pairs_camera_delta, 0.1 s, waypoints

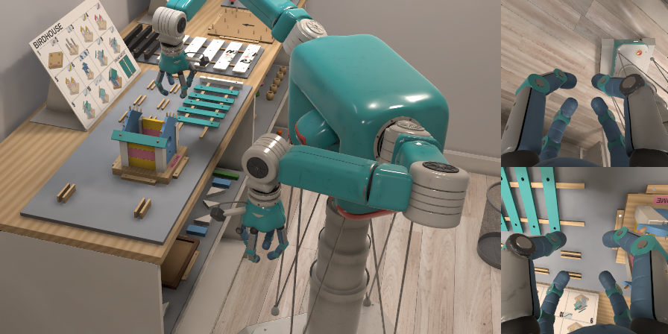R -205 -220 1881, 1 70 71, -86 36 -35, 53, tips 0 -34 123, 33 0 123, 0 33 123, -34 0 123. L 21 160 1297, -3 82 57, -89 -29 36, 26, tips 0 19 123, 20 0 123, 0 -20 123, -20 0 124. Base. Camera 1083, 4 -82 -57

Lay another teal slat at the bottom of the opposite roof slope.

R: position x=+28 y=+8 z=+78 rotation rx=-6.5 ry=-1.1 rz=+1.4 grip=+1 thumb thumb_x=+0 thumb_y=+1 thumb_z=+0 index index_x=-1 index_y=+0 index_z=+0 middle middle_x=+0 middle_y=+0 middle_z=+0 ring ring_x=+1 ring_y=+0 ring_z=+0 | L: position x=+0 y=+0 z=+0 rotation rx=+0.0 ry=+0.0 rz=+0.1 grip=+1 index index_x=+0 index_y=+0 index_z=+0 middle middle_x=+0 middle_y=-1 middle_z=+1 ring ring_x=+0 ring_y=+0 ring_z=-1 | base forward=+0 left=+0 turn_left=+0.0
